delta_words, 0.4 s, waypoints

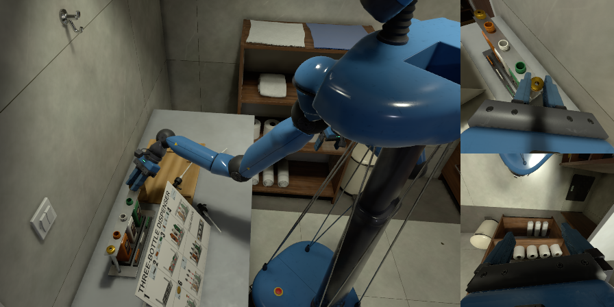R 473 1020 1179, -14 97 20, -97 -9 -22, 94. L -355 974 879, -58 65 -50, -65 0 76, 27. Base. Camera 1979, 2 67 74, 100 -2 0

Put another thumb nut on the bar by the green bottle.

R right 0 L right 3 down 6 tipleft 1 close 11 B500500500
